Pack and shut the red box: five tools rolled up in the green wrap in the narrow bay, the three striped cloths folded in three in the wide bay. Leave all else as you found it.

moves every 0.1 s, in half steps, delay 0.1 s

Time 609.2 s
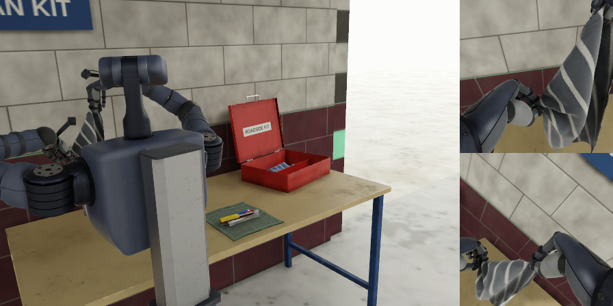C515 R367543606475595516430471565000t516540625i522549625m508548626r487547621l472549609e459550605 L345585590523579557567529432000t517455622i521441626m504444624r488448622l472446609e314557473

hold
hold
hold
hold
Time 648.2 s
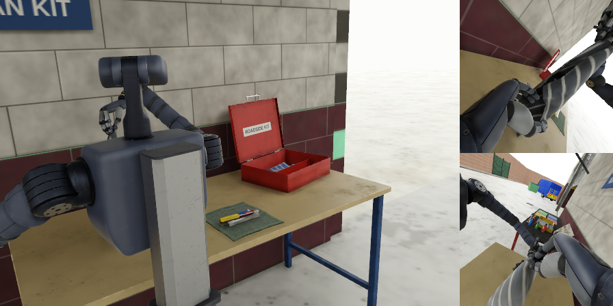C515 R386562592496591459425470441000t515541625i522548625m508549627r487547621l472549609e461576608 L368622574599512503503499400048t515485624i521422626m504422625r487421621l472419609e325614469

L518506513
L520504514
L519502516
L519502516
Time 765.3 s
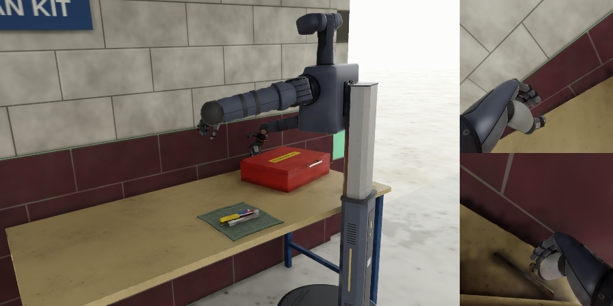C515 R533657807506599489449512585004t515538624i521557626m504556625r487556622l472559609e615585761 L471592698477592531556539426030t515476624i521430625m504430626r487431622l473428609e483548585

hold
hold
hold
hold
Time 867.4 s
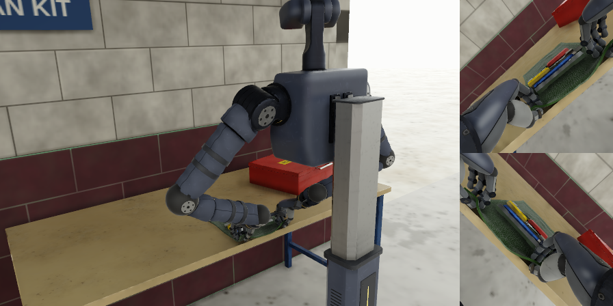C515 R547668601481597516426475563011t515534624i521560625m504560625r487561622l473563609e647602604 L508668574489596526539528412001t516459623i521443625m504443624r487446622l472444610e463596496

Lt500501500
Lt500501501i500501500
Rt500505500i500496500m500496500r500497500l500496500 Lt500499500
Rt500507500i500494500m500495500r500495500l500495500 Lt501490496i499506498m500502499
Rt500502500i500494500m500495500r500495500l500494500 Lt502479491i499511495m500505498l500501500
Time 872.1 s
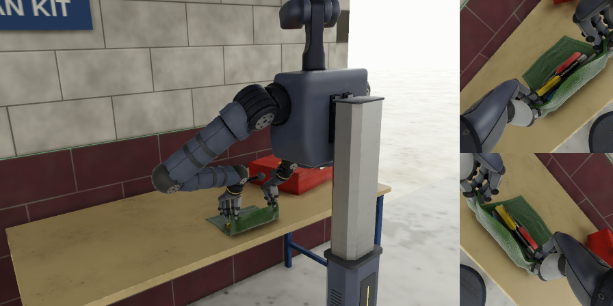C515 R538653614508599493424510565000t514537624i521548625m504548624r487547622l473549609e632601621 L499653586504599491541490409000t516457623i522443625m504447624r487449622l472447609e451584511

hold
hold
hold
hold
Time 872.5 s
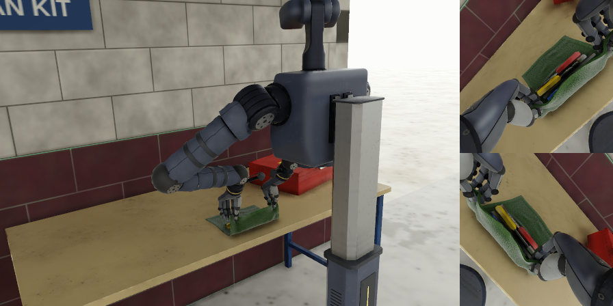C515 R538653614508599493424510565000t514537624i521548625m504548624r487547622l473549609e632601621 L499653586504599491541490409000t516457623i522443625m504447624r487449622l472447609e451584511

hold
hold
hold
hold
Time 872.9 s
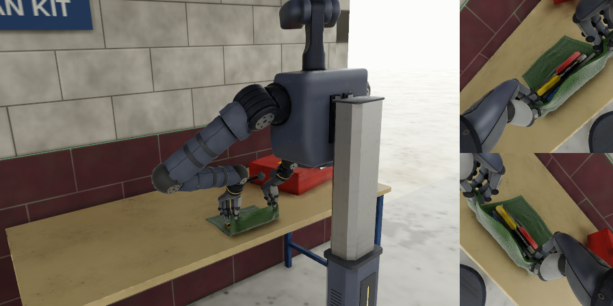C515 R538653614508599494424510565000t514537624i521548625m504548624r487547622l473549609e632601621 L499653586504599491541490409000t516457623i522443625m504447624r487449622l472447609e451584511

hold
hold
hold
hold
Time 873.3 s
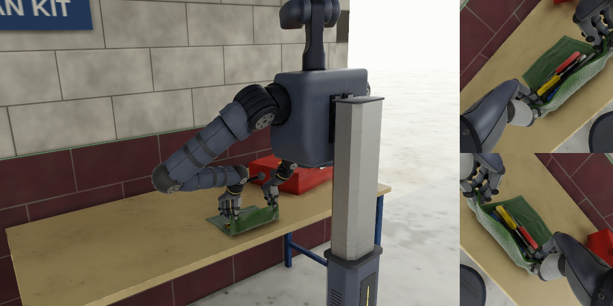C515 R538653614508599494424510565000t514537624i521548625m504548624r487547622l473549609e632601621 L499653586504599491541490409000t516457623i522443625m504447624r487449622l472447609e451584511

hold
hold
hold
hold
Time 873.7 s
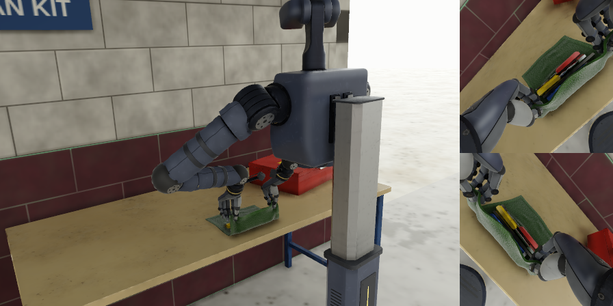C515 R538653614508599494424510565000t514537624i521548625m504548624r487547622l473549609e632601621 L499653586504599491541490409000t516457623i522443625m504447624r487449622l472447609e451584511

hold
hold
hold
hold
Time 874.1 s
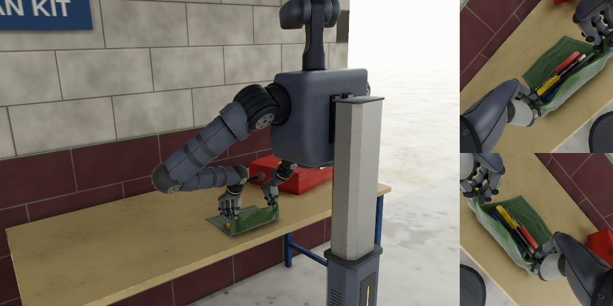C515 R538653614508599494424510565000t514537624i521548625m504548624r487547622l473549609e632601621 L499653586504599491541490409000t516457623i522443625m504447624r487449622l472447609e451584511

hold
hold
hold
hold
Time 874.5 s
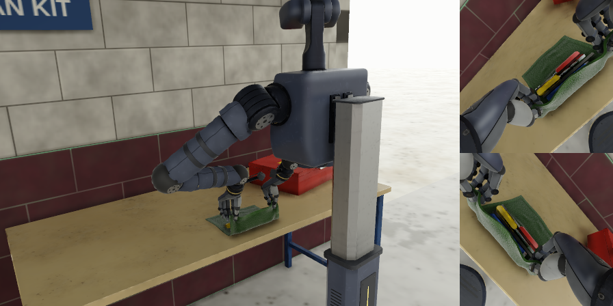C515 R538653614508599494424510565000t514537624i521548625m504548624r487547622l473549609e632601621 L499653586504599491541490409000t516457623i522443625m504447624r487449622l472447609e451584511

hold
hold
hold
hold
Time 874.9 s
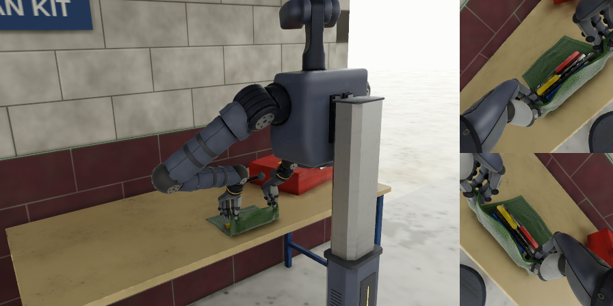C515 R538653614508599494424510565000t514537624i521548625m504548624r487547622l473549609e632601621 L499653586504599491541490409000t516457623i522443625m504447624r487449622l472447609e451584511

hold
hold
hold
hold
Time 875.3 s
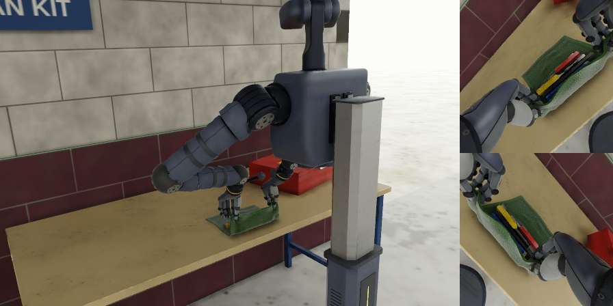C515 R538653614508599494424510565000t514537624i521548625m504548624r487547622l473549609e632601621 L499653586504599491541490409000t516457623i522443625m504447624r487449622l472447609e451584511

hold
hold
hold
hold
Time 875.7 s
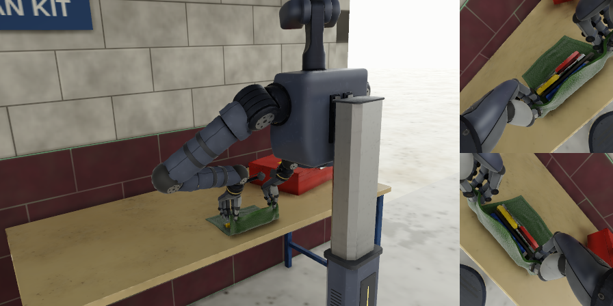C515 R538653614508599494424510565000t514537624i521548625m504548624r487547622l473549609e632601621 L499653586504599491541490409000t516457623i522443625m504447624r487449622l472447609e451584511

hold
hold
hold
hold
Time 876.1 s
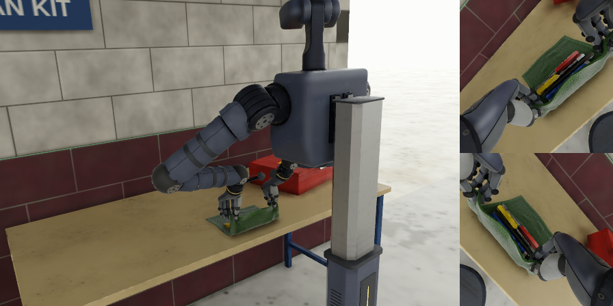C515 R538653614508599494424510565000t514537624i521548625m504548624r487547622l473549609e632601621 L499653586504599491541490409000t516457623i522443625m504447624r487449622l472447609e451584511

hold
hold
hold
hold
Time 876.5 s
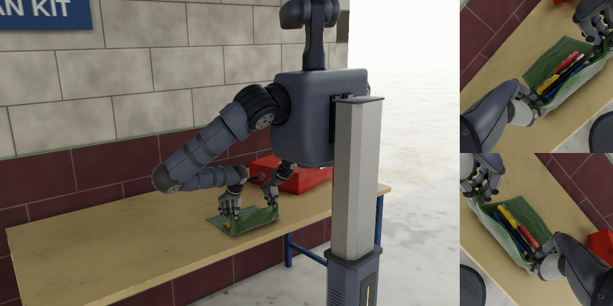C515 R538653614508599494424510565000t514537624i521548625m504548624r487547622l473549609e632601621 L499653586504599491541490409000t516457623i522443625m504447624r487449622l472447609e451584511

hold
hold
hold
hold
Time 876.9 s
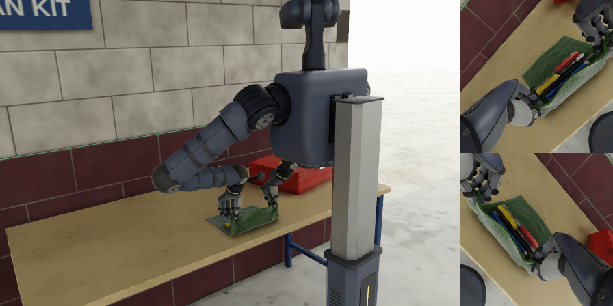C515 R538653614508599494424510565000t514537624i521548625m504548624r487547622l473549609e632601621 L499653586504599491541490409000t516457623i522443625m504447624r487449622l472447609e451584511

hold
hold
hold
hold
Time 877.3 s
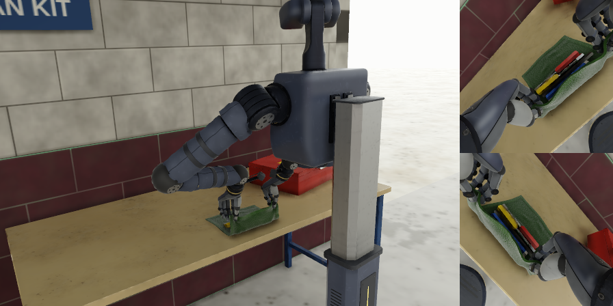C515 R538653614508599494424510565000t514537624i521548625m504548624r487547622l473549609e632601621 L499653586504599491541490409000t516457623i522443625m504447624r487449622l472447609e451584511

hold
hold
hold
hold
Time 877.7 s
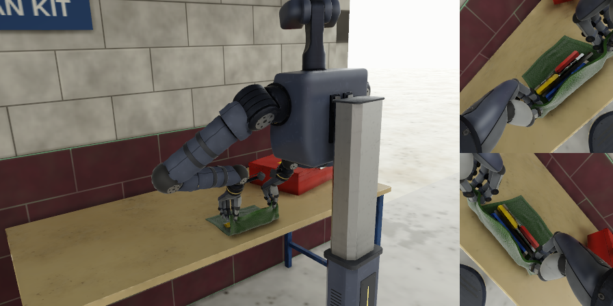C515 R538653614508599494424510565000t514537624i521548625m504548624r487547622l473549609e632601621 L499653586504599491541490409000t516457623i522443625m504447624r487449622l472447609e451584511

hold
hold
hold
R499498502 L499498502
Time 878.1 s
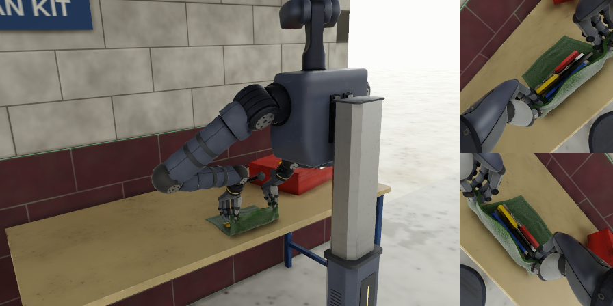C515 R538653614508599494424510565000t514537624i521548625m504548624r487547622l473549609e632601621 L499653586504599491541490409000t516457623i522443625m504447624r487449622l472447609e451584511

R497492505498500499500 L495492504
R492484509 L492486509498500499500
R490482513498500499500 L490482513497500498500
R489482514498500496500 L489480514497500498500
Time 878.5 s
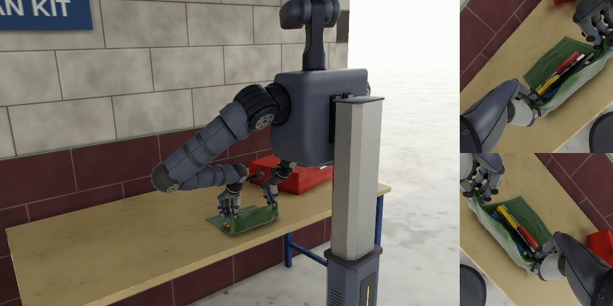C515 R537651615508599493425511565000t514537624i521548625m504548624r487547622l473549609e631601622 L498651587505599490541489409000t516457623i522443625m504447624r487449622l472447609e450584512

R489482514498500496500 L490482513497500498500
R489482514498500496500 L490482513
R489480514 L490482513496500500500
R490482513498500499500 L492482514
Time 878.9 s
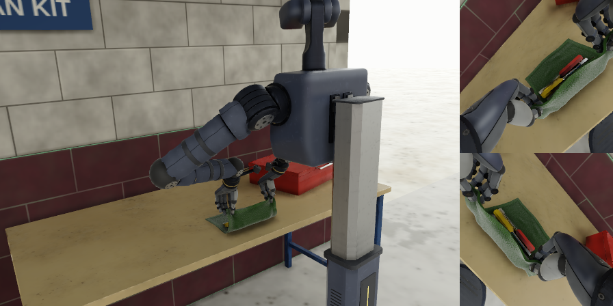C515 R535648618511599491425514565000t514537624i521548625m504548624r487547622l473549609e628600625 L496648590506599488540487410000t516457623i522443625m504447624r487449622l472447609e449581514

L495488509
R499496502
hold
hold
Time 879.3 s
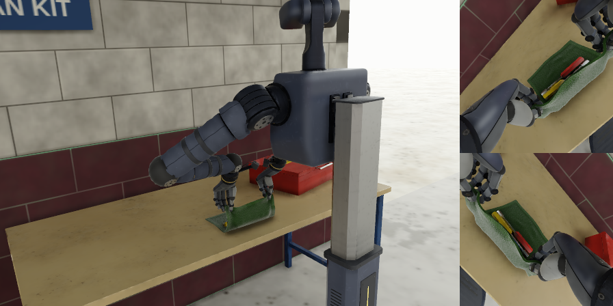C515 R534645620511599490425515564000t514537624i521548625m504548624r487547622l473549609e626600626 L494645592506599486540485410000t516457623i522443625m504447624r487449622l472447609e448580516

R500500500
hold
hold
L500500500
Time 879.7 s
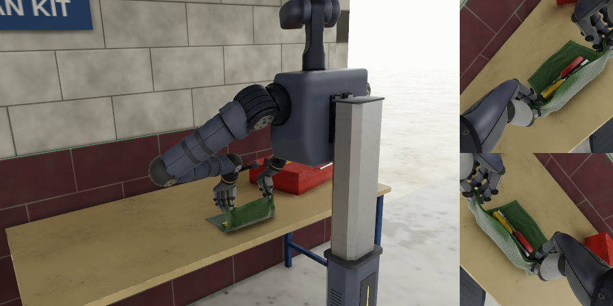C515 R533645620511599490425515564000t514537624i521548625m504548624r487547622l473549609e626600626 L494645592506599486540485410000t516457623i522443625m504447624r487449622l472447609e448580516

hold
hold
hold
hold
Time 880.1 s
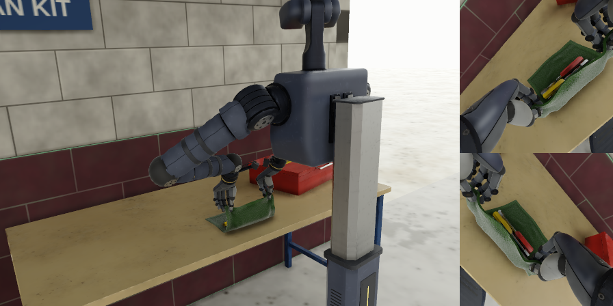C515 R533645620511599490425515564000t514537624i521548625m504548624r487547622l473549609e626600626 L494645592506599486540485410000t516457623i522443625m504447624r487449622l472447609e448580516

hold
hold
hold
hold
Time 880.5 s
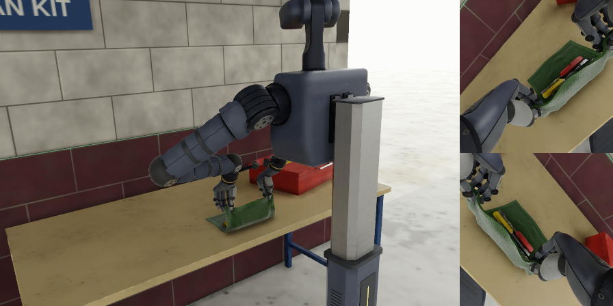C515 R534645620511599490425515564000t514537624i521548625m504548624r487547622l473549609e626600626 L494645592506599486540485410000t516457623i522443625m504447624r487449622l472447609e448580516

hold
hold
hold
hold
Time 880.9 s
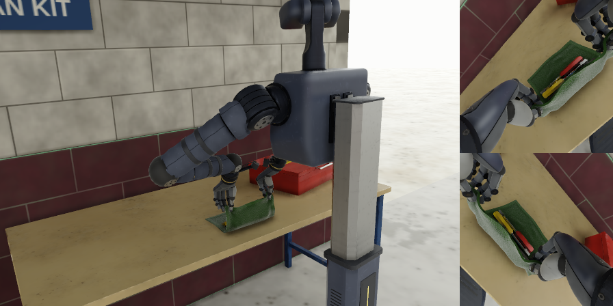C515 R534645620511599490425515564000t514537624i521548625m504548624r487547622l473549609e626600626 L494645592506599486540485410000t516457623i522443625m504447624r487449622l472447609e448580516

hold
hold
hold
hold
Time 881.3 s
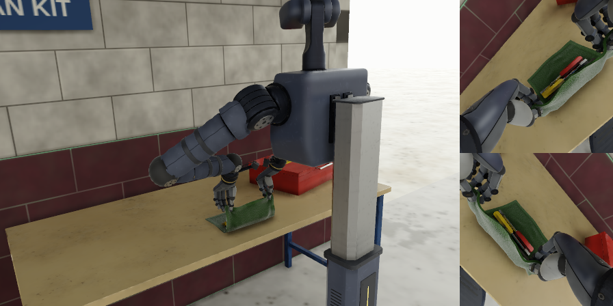C515 R534645620511599490425515564000t514537624i521548625m504548624r487547622l473549609e626600626 L494645592506599486540485410000t516457623i522443625m504447624r487449622l472447609e448580516

hold
hold
hold
hold
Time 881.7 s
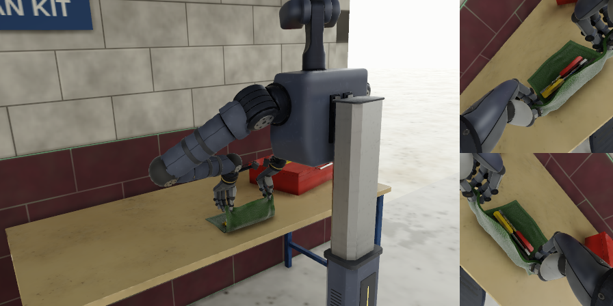C515 R534645620511599490425515564000t514537624i521548625m504548624r487547622l473549609e626600626 L494645592506599486540485410000t516457623i522443625m504447624r487449622l472447609e448580516

hold
hold
R498492503e494494510 L498492503
R496484507 L494484506
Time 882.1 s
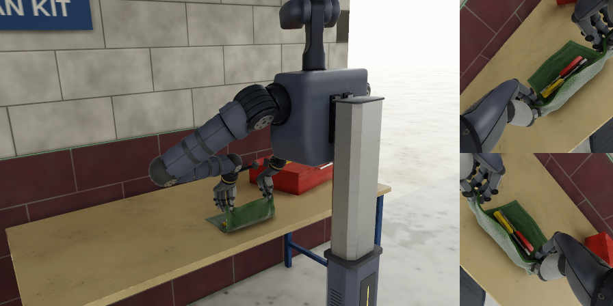C515 R534645620511599490425515564000t514537624i521548625m504548624r487547622l473549609e626600626 L494645592506599486540485410000t516457623i522443625m504447624r487449622l472447609e448580516

R494482510 L493480508
R493482508 L496482507
R496488502 L498490503
hold
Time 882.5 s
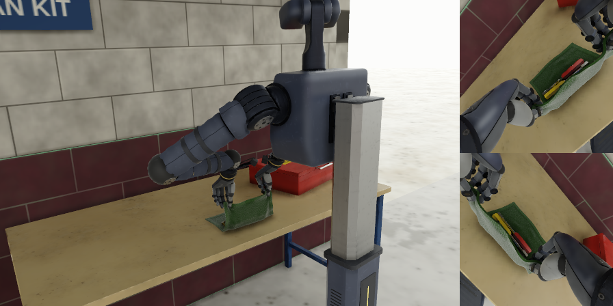C515 R532642622511599490425515564000t514537624i521548625m504548624r487547622l473549609e625599628 L493642593506599487541485410000t516457623i522443625m504447624r487449622l472447609e447579517

hold
hold
hold
hold
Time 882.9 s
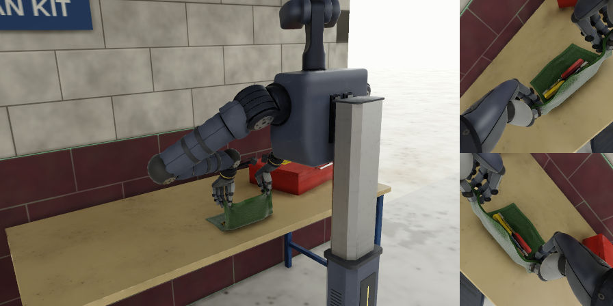C515 R532641622511599490425515564000t514537624i521548625m504548624r487547622l473549609e624599628 L493641593506599487540485410000t516457623i522443625m504447624r487449622l472447609e447579517

hold
hold
hold
L500498500
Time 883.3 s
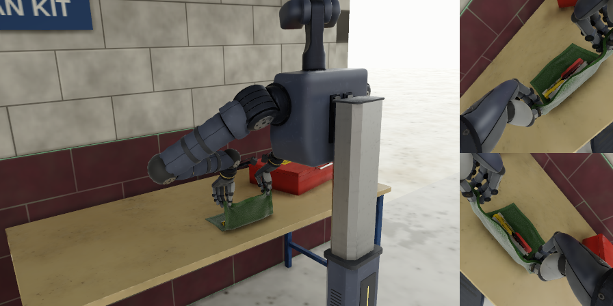C515 R532641622511599490425515564000t514537624i521548625m504548624r487547622l473549609e624599628 L493641593506599486540485410000t516457623i522443625m504447624r487449622l472447609e447579517

hold
hold
hold
hold
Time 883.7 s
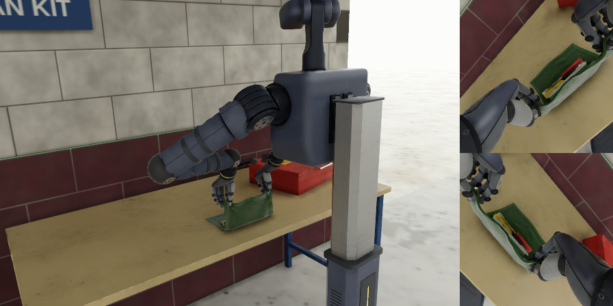C515 R532641622511599490425515564000t514537624i521548625m504548624r487547622l473549609e624599628 L493641593506599486540485410000t516457623i522443625m504447624r487449622l472447609e447579517

hold
hold
hold
hold
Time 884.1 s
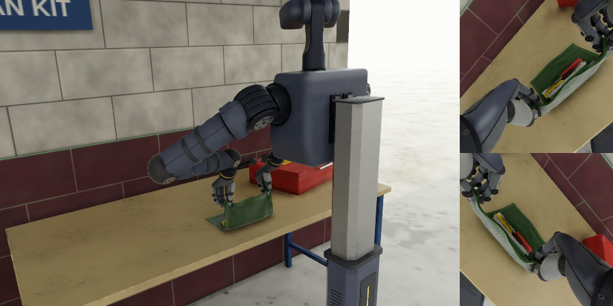C515 R532641622511599490425515564000t514537624i521548625m504548624r487547622l473549609e624599628 L493641593506599486540485410000t516457623i522443625m504447624r487449622l472447609e447579517

hold
hold
hold
hold
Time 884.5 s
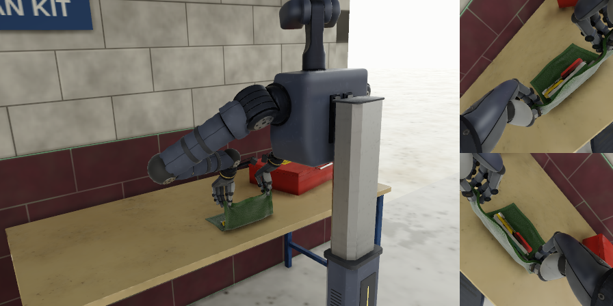C515 R532641622511599490425515564000t514537624i521548625m504548624r487547622l473549609e624599628 L493641593506599486540485410000t516457623i522443625m504447624r487449622l472447609e447579517

hold
hold
hold
hold
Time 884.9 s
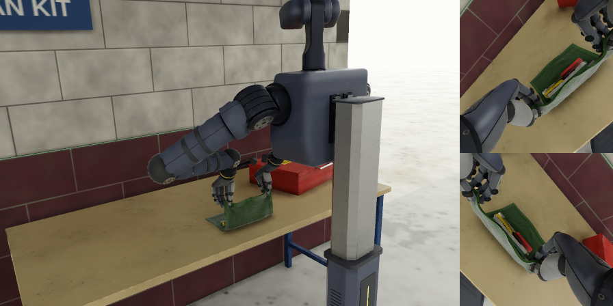C515 R532641622511599490425515564000t514537624i521548625m504548624r487547622l473549609e624599628 L493641593506599486540485410000t516457623i522443625m504447624r487449622l472447609e447579517

hold
hold
hold
hold
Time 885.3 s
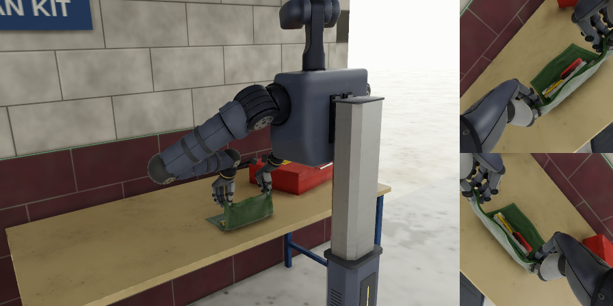C515 R532641622511599490425515564000t514537624i521548625m504548624r487547622l473549609e624599628 L493641593506599486540485410000t516457623i522443625m504447624r487449622l472447609e447579517

hold
hold
hold
hold
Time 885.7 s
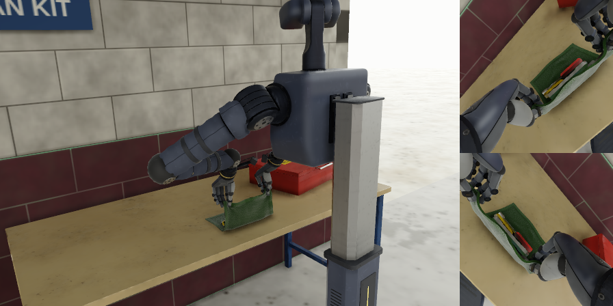C515 R532641622511599490425515564000t514537624i521548625m504548624r487547622l473549609e624599628 L493641593506599486540485410000t516457623i522443625m504447624r487449622l472447609e447579517

hold
hold
hold
hold
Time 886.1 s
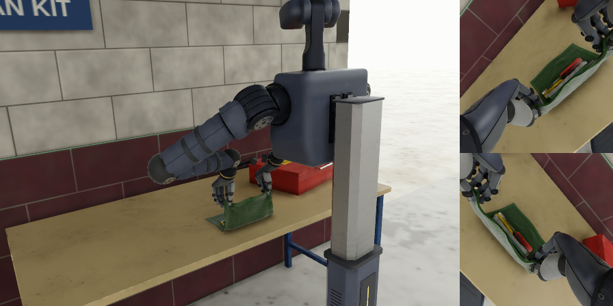C515 R532641622511599490425515564000t514537624i521548625m504548624r487547622l473549609e624599628 L493641593506599486540485410000t516457623i522443625m504447624r487449622l472447609e447579517

R503502499 L502502497
R513512487506500506500 L511514486508500502500
R523524469512500512500 L520524470515500506500e508516470
R531528460512500514500 L527528462518500508500e512520465
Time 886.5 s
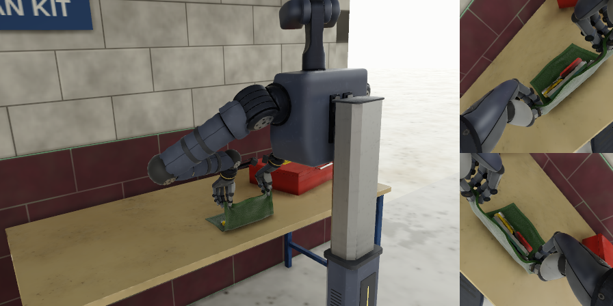C515 R533642621509599492425512565000t514537624i521548625m504548624r487547622l473549609e626599627 L494642593505599489541487409000t516457623i522443625m504447624r487449622l472447609e448580515

R531528460512500514500 L528528461518500508500
R530536462512500514500 L530536462518500508500
R530542462512500514500 L529542464518500508500
R532544461511500516500 L528544461518500508500
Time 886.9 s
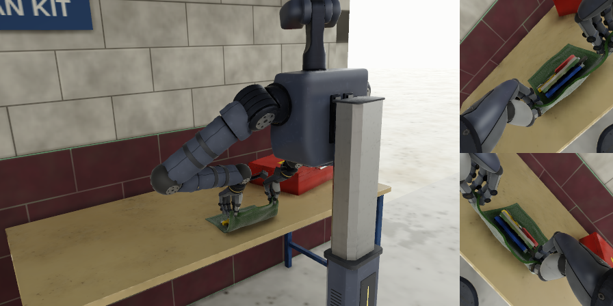C515 R539649613499600502424498565000t514537624i521548625m504549624r487547622l473549609e636600619 L500649585499600502541503409000t516457623i522443625m504447624r487449622l472447609e451585507

R531544460511500516500 L527542462516500507500
R524538468512500512500 L522536471513500505500
R515530479509500508500 L514530480511500504500e514512488
R510528487505500508500 L508528486510500503500
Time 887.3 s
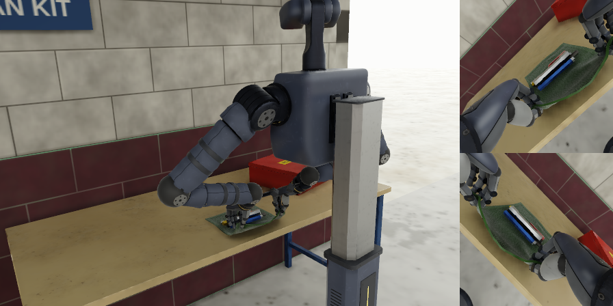C515 R545658605488599510425484564000t514537624i521548625m504549624r487547622l473549609e645601610 L505658578494599514540515410000t516457623i522443625m504447624r487449622l472447609e457591499

R509530489505500508500e509500489 L509528489507500504500
R512530488506500506500 L510526487507500504500
R512524488506500506500 L510524487507500504500i498517493
R509514489t503524490i498489495m501497498r500503500l499503500 L509516489t502483492i498513495m500503498r500498500l500498500
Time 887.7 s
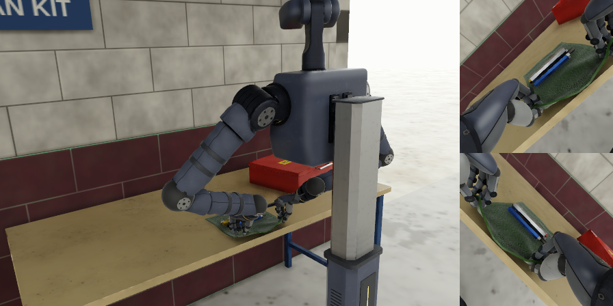C515 R547665602483597515426478563000t514537624i521548625m504549624r487547622l473549609e647601607 L507664575491597520540522411000t516457623i522443625m504447624r487449622l472447609e460594498

R506506490t502511497i499499499m500502500r500506500l499506500 L508506491t500498498i499504498m500498500r500494500l500495500
R504502493t501495500i501512500m500511500r500511500l500512500 L504500493t500511501i499496500m500492501r501493499l500492500
R506500494t502498500i502507500m500506500r500507500l501505500 L504500493t500510502i500497500m500493502r500492500l499493500
R508498491t502489500i501514499m500513500r500508499l501510500 L506500490t500515502i500491500m500490501r500492500l501492500
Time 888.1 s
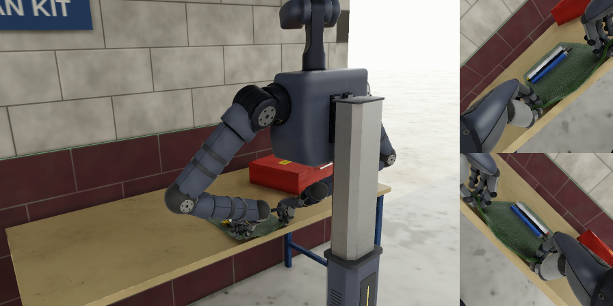C515 R548667600481597516426475563000t514539624i520554626m504554625r487553622l472556609e648601605 L509666573490597522540524412002t515460622i521442625m504443624r488444621l472442609e462595496

R510498487t501495501i500505500m500505501r500505500l500505500 L507498488t500507501i500495500m500495500r500493500l500493500
R511500486t500491500i500509500m500509500r500511500l500508500 L511498486t500507500i500493500m500494500r500492500l501492500
R511500486i500505500m500505500l500508500 L511500486l500494500
R508500491 L508500491
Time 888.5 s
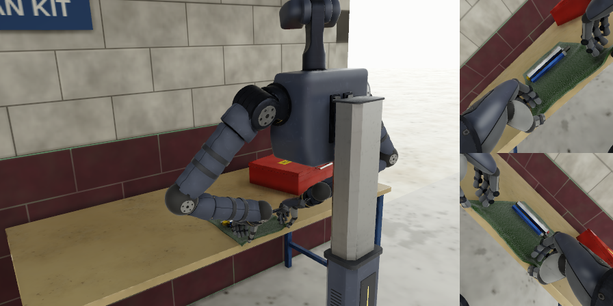C515 R550666598481597516426476563020t515530624i521565625m504564625r487563621l472565610e649601603 L510666570490597522540524412023t515472624i521434625m504434625r488435621l472433610e463595495

Rt500498500i500501500
hold
L500500500
hold
hold
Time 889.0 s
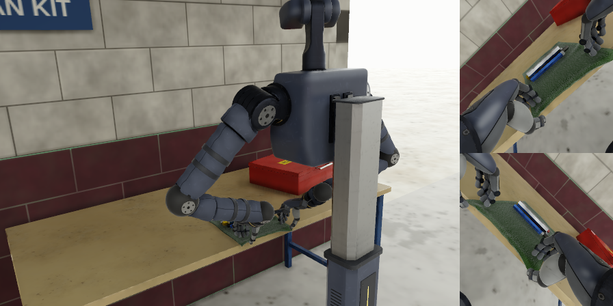C515 R551666597481597516426476563028t515525624i521568625m504568625r487569621l473571610e650601603 L511666569490597522540524412028t515475624i521432625m504432625r488431622l473429609e463595494

hold
R499480502t500498500i500502500m500503500r500503500l500502500 L498482503t500502500i500498500m500497500r500497500l500497500
R494462506 L493462508
R489452514 L487452518t500502500r500498500l500498500e479482508
R482452526498500499500 L480452530498500499500
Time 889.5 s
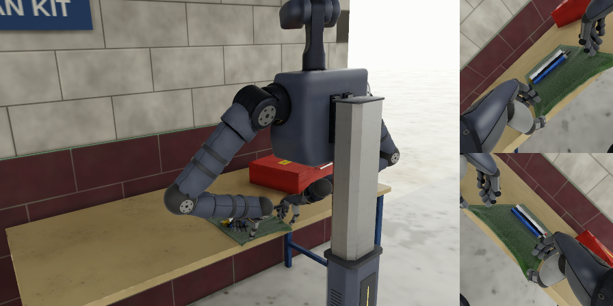C515 R550661597481597516426476563032t515524624i521570625m504571625r487571621l473573610e651600603 L510661570490597522540524411032t515476624i521430625m504429625r488429622l473427610e462594494

R470464543496500495500e479500536 L468466546495500497500
R460478555495500492500e466504542 L460480560491500495500
R456486562493500491500e461504542 L456486567491500495500
R455488564492500493500e459502541 L454488566490500497500
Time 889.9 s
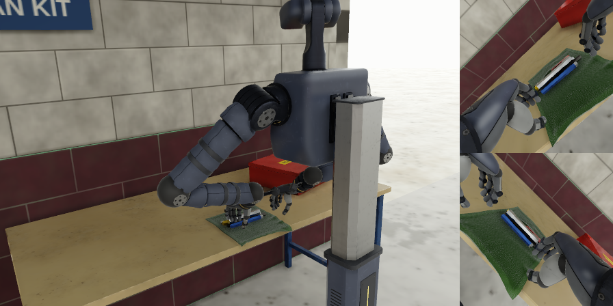C515 R544654607485598513425480564032t515523624i521570625m504571625r487572621l473573610e647600610 L503654581492598518540519411033t515477624i521430625m504429625r488429622l473427610e457590499

R456488562492500493500e458500543 L456488562490500497500
R457488561495500492500e457498542 L458488563491500495500
R457490561495500492500 L457490565493500496500
R458494563494500494500 L457496565492500498500
